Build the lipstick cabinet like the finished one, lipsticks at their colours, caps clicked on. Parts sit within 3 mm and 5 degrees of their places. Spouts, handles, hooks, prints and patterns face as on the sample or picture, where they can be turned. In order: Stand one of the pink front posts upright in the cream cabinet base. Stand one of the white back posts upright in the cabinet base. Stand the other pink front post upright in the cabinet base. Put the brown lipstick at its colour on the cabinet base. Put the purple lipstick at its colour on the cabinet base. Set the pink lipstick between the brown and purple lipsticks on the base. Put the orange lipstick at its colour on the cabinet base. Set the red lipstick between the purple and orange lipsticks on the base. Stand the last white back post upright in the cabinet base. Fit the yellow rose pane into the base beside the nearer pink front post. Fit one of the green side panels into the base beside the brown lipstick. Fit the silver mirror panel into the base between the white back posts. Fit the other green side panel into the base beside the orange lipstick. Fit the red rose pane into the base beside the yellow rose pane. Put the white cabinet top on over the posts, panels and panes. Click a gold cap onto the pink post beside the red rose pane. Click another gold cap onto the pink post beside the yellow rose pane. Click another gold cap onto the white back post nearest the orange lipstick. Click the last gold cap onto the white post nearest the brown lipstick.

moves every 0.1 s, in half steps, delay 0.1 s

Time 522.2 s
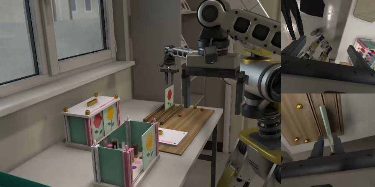C516 R541609683498600501412498547025e587560626 L538554405500600500414500551110e598528377

R496550499500498500500
R498564501e496520499
R500556500
R500536500
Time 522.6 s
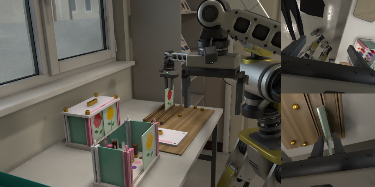C516 R540621683499600501411498546025e586563626 L538554405500600500414500551110e598528377

R500518500
hold
hold
R500498500499500498476
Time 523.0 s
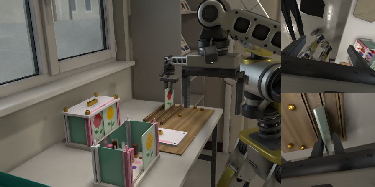C516 R540624683498600501411498546025e586563626 L538554405500600500414500551110e598528377

hold
R500500500500500500500
hold
hold
hold
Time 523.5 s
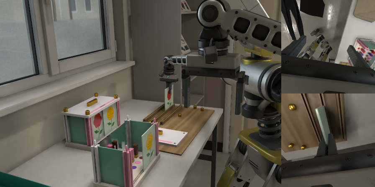C516 R540624683499600501411499546004e586563626 L538554405500600500414500551110e598528377

R500488500
R500474500
R500458500
R497450497
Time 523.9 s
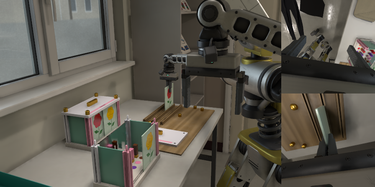C516 R540620683499600501411499546004e586563626 L538554405500600500414500551110e598528377

R491454480499500503500
R482458457499500504500
R474458435498500505500e537506497
R468456418496500508500e535514496
